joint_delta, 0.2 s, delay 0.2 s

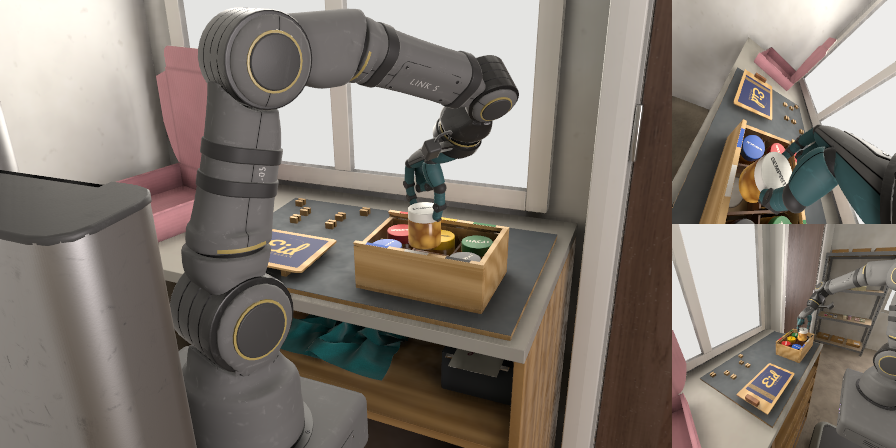R joints 21 6 -10 105 40 73 -101, 419 -88 145, -1 0 -100, 56 83 0, 28, tips 13 11 104, 12 66 105, 5 38 53. Torso joints 472. Base. Camera -398 -376 500, 81 43 -40, 45 -89 -6

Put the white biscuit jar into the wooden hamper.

R505550504557535426424485t500509499i501491499m500500500
